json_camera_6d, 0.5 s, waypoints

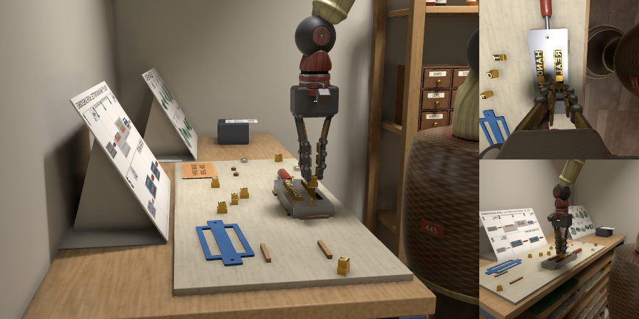R 156 23 1102, 1 98 22, 99 -4 12, 14. Base. Camera 1197, -1 -97 -22
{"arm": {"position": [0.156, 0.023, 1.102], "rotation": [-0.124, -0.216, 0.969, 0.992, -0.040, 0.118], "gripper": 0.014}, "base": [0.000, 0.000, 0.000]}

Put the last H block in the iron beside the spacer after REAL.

{"arm": {"position": [0.157, 0.029, 1.103], "rotation": [-0.115, -0.225, 0.968, 0.993, -0.030, 0.111], "gripper": 0.010}, "base": [0.000, 0.000, 0.000]}
